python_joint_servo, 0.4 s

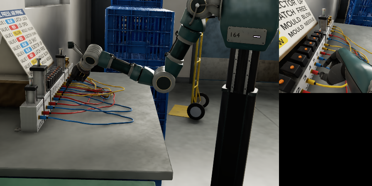R joints -1 20 69 91 -27 -75 96, 144 -744 101, 27 -50 -82, -89 -46 -1, 7, tips 15 31 124, 15 62 125, 6 43 75, -10 40 66, -21 39 60. Torso joints 762. Base. Camera 1324 164 492, -87 -40 -28, -43 90 5
arm.servo_j([-0.011, 0.343, 1.206, 1.595, -0.475, -1.313, 1.675])
arm.gripper.move(0.007)
arm.move_thumb(0.015, 0.031, 0.124)
arm.move_index(0.015, 0.062, 0.125)
arm.move_middle(0.006, 0.043, 0.075)
arm.move_ring(-0.010, 0.040, 0.066)
arm.move_little(-0.021, 0.039, 0.060)
torso.move(0.762)
base.move(0.000, 0.000, 0.000)

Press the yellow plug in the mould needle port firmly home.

arm.servo_j([-0.013, 0.345, 1.209, 1.592, -0.471, -1.310, 1.675])
arm.move_index(0.015, 0.063, 0.125)
arm.move_middle(0.006, 0.043, 0.074)
base.move(-0.009, -0.005, 0.000)
